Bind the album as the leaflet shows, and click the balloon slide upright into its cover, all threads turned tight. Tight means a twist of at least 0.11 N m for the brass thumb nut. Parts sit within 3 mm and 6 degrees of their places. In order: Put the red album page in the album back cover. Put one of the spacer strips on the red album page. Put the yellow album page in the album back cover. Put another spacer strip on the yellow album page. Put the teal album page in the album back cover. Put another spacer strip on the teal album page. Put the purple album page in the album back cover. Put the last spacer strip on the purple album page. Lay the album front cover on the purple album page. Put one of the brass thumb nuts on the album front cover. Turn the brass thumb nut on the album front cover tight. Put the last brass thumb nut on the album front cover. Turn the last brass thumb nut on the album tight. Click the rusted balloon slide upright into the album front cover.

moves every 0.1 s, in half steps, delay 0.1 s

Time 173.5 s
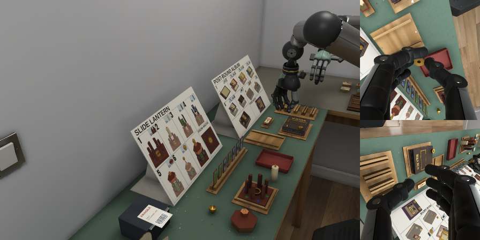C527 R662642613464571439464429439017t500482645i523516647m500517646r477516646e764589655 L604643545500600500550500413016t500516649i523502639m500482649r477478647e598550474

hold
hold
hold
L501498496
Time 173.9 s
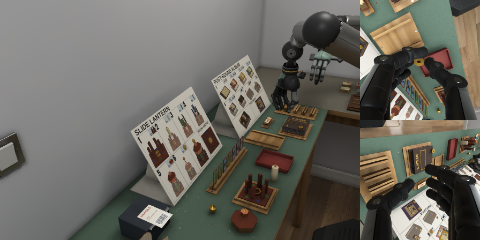C527 R662643613464571439464429439017t500482645i523516647m500517646r477516646e764590655 L604643545500600500550500413016t500516649i523502639m500482649r477478647e598550474

hold
hold
R487526490 L509512517500496503500
R471556484 L518528539499494504500
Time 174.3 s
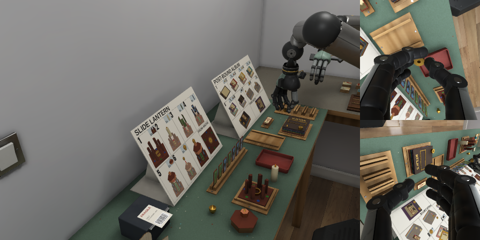C527 R661643613464571439465429439017t500482645i523516647m500517646r477516646e763590655 L604643545500600500550500414016t500516649i523502639m500482649r477478647e597550476

R459576480 L523542557497490506500
R454584478 L524546567497488506500
R458576477 L527548570499488507500e512524595
R470562479 L528548566499488507500e518526592
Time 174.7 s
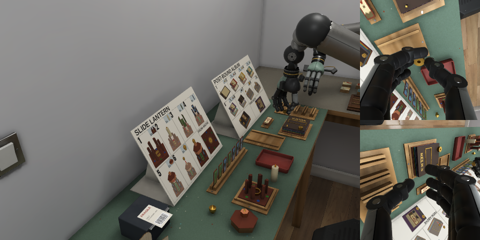C527 R652660608465571438464429439017t500482645i523516647m500517646r477516646e751594659 L608652559496600497557500418016t500516649i523502639m500482649r477478647e599555495

R484534485 L527554559499490507500e519534587
R496510493 L521558550500492506500e517540575
L513554529502494504500e510536548
L504542507
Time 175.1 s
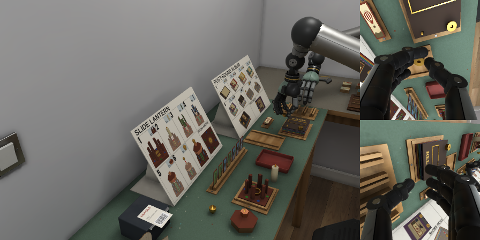C527 R649667606465571439465429439017t500482645i523516647m500517646r477516646e748596659 L613664572492600496562501422016t500516649i523502639m500482649r477478647e602562511

L500524497
hold
hold
hold
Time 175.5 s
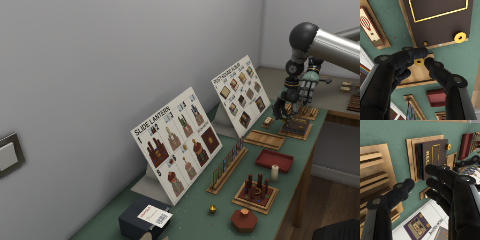C527 R649666606464571439464429439017t500482645i523516647m500517646r477516646e748596659 L613669572491600496563502422016t500516649i523502639m500482649r477478647e602564511

L517504500
L530512501
L527516501499500501500
L514514500
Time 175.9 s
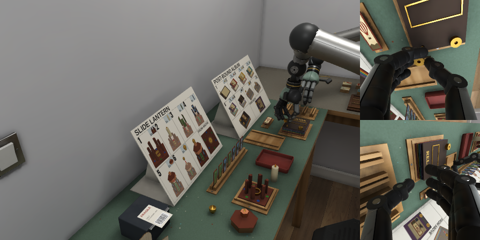C527 R649666606464571439464429439017t500482645i523516647m500517646r477516646e748596659 L617671573491600496563502422016t500516649i523502639m500482649r477478647e603566514

L506514497
L500514497
L500514497
L501512499500508500500
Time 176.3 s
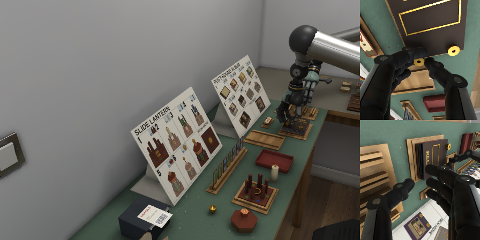C527 R649666606464571439464429439017t500482645i523516647m500517646r477516646e748596659 L618674573491599495563502422016t500516649i523502639m500482649r477478647e603567515

L501506496500550500500e503490500
L500502494501592499500
L500498494501610499500e500470483
L500498494503616500500
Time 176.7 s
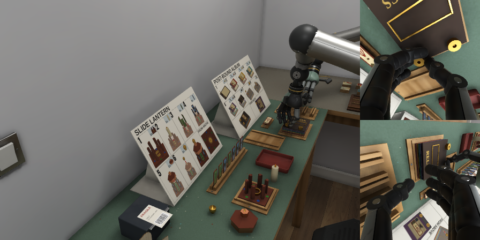C527 R649666606464571439465429439017t500482645i523516647m500517646r477516646e748595659 L618676573490600500522502403016t500516649i523502639m500482649r477478647e603564513

L497498494501618501500e501474484
L497500494500616500500
L498500496500616500500e503478486
L498498496500618500500
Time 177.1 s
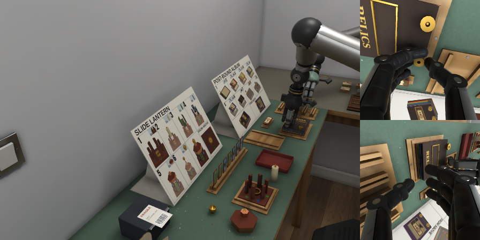C527 R649666606464571439465429439017t500482645i523516647m500517646r477516646e748596659 L618676572494599508439503421016t500516649i523502639m500482649r477478647e603559509

L497498497500618500500e507478496
L497498500501614499500m500501500
L497498500501616499500e516480510
L497500500500616500500
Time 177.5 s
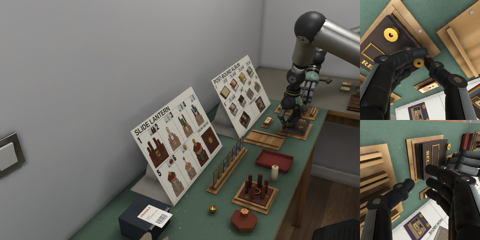C527 R649666606464571439465429439017t500482645i523516647m500517646r477516646e748595659 L617676572502599510400503495016t500516649i523502639m500482649r477478647e605554509

L499498501500618500500
L500498500500618500500
L500498500500616500500e513500521
L501498501500612500500e499518516
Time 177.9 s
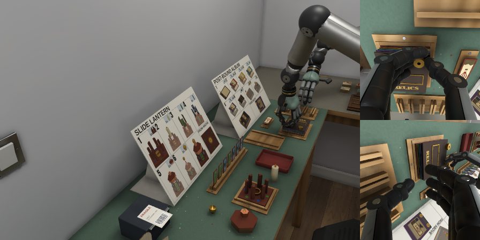C527 R649666606464571439464429439017t500482645i523516647m500517646r477516646e748595659 L617676573509600505433503574016t500516649i523502639m500482649r477478647e609551514

L503500500501614499500e493526513
L501500499501616499500e495526514
L504500498500616500500e498528517
L506498500500618500500e498532520
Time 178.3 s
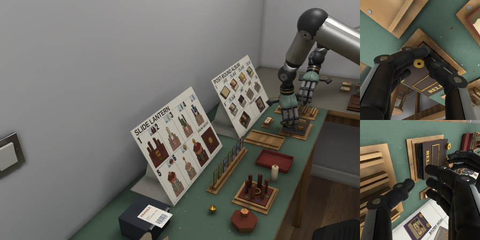C527 R649666606464571439464429439017t500482645i523516647m500517646r477516646e748595659 L617676573510599497512502599016t500516649i523502639m500482649r477478647e608556516

L506498497500616500500e509514522
L503498497501618501500e518500525
L503498497501618501500e522492524
L504500496500616500500e520490519
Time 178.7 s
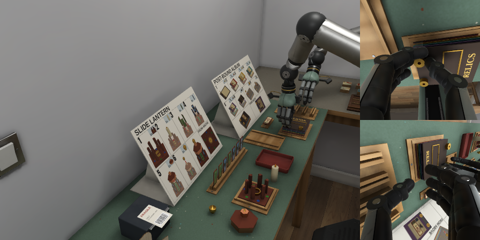C527 R649666606464571439465429439017t500482645i523516647m500517646r477516646e748595659 L618676574503599491584502554016t500517649i523502639m500483649r477478647e611557520

L503500494500616500500
L503498494500610500500
L501498496500572500500
L500498497500528500500
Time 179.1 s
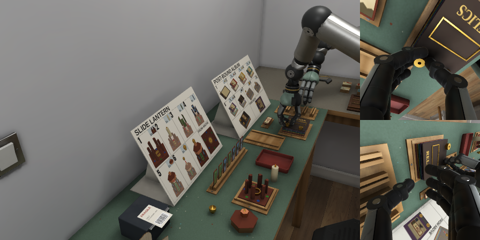C527 R649666606464571439465429439017t500482645i523516647m500517646r477516646e748595659 L618676573495599491597503476016t500517649i523502639m500482649r477478647e616552524

hold
hold
L500498497500498500500t500497495i500485507m500505497r500510500
L500498497500496500500t500500494i500482507m500501497r500506500
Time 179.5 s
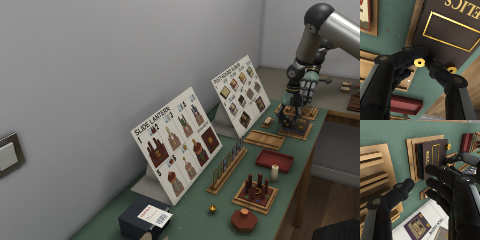C527 R649666606464571439464429439017t500482645i523516647m500517646r477516646e748595659 L618676573495599491596503471016t500517649i523502639m500483649r477478647e616552524

L501498499501490499500t500504494i500480506m500497498r500501500
L501498499501484499500t500507495i500487502m500495498r500496499
L500498497503474500500t500507498m500495499r500496500
L500500497503456500500t500504501m500497500
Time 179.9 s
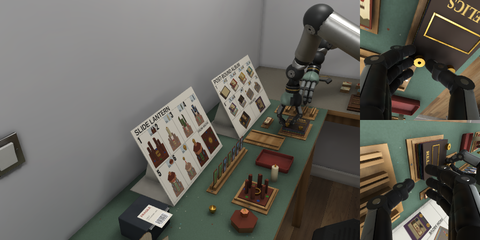C527 R649666606464571439464429439017t500482645i523516647m500517646r477516646e748595659 L618676573496600491598502480021t500520643i523481646m500481646r477481646e615553523

L500500497503426500500t500501502
L499500499506400500500t500500502m500500501
L498502496506386500500m500501500
L497502494506384503500
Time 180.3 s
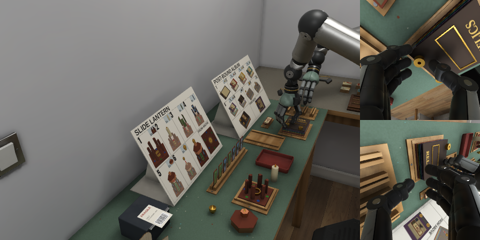C527 R649666606464571439465429439017t500482645i523516647m500517646r477516646e748595659 L618676573501600494592502540026t500523644i523479646m500478647r477479647e607560517

L500500494504386504500
L501500496504382504500
L503502497503382506500
L503502497503384506500e486528489
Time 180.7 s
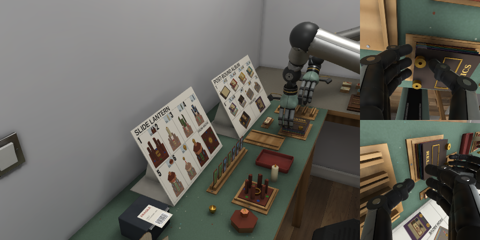C527 R649666606464571439465429439017t500482645i523516647m500517646r477516646e748595659 L617677573502600499529501596026t500523645i523479646m500479646r477479647e600567511

L503500497502384504500
L501498496500384503500
L501498496499386501500
L501500499500386500500
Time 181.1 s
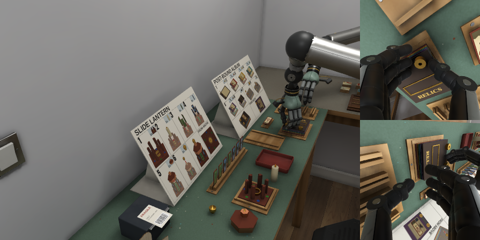C527 R649666606464571439464429439017t500482645i523516647m500517646r477516646e748596659 L618677573500600500445500583026t500523645i523479646m500479646r477479647e598573509

L501500499500384500500e494528500
L501498499500384500500e500508503
L501498499500386500500e503500506
L501498499500384500500e503500506
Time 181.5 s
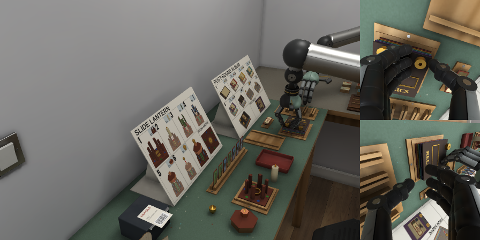C527 R649666606464571439464429439017t500482645i523516647m500517646r477516646e748596659 L618677573500600500401500512026t500523645i523479646m500479646r477479647e597576509

L501498499500384500500e502502504
L500500497500384500500e502506504
L500500497500384500500e500500500
L500498497500384500500e500500500
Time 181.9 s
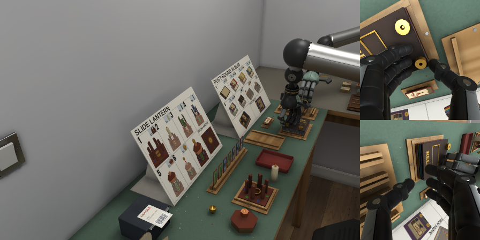C527 R649666606464571439464429439017t500482645i523516647m500517646r477516646e748595659 L618677573500600500427500432026t500523645i523479646m500479646r477479647e597576509

L501496499499384501500e503498506
L501498499499384501500e500506503
L500498497501386501500e500500500
L500500497501392501500e499502499
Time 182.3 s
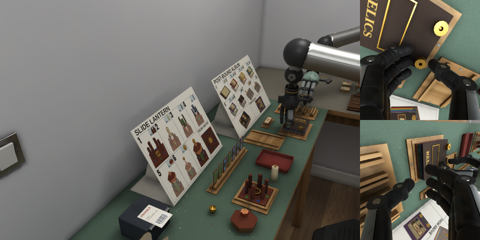C527 R649666606464571439464429439017t500482645i523516647m500517646r477516646e748596659 L618677573500600500505500400026t500523645i523479646m500479646r477479647e597576509

L501498496500430500500
hold
hold
hold
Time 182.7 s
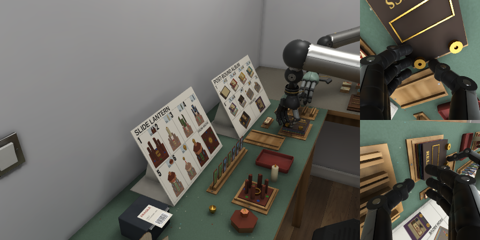C527 R649666606464571439465429439017t500482645i523516647m500517646r477516646e748595659 L618677573500600500545500411026t500523645i523479646m500479646r477479647e597577509

Lt500497500i500503500m500503500r500504500
Lt500496500i500504500m500505500r500505500
Li500504500r500505500
Lt500496500i500504500m500505500r500505500
Lt500496500i500504500r500503500
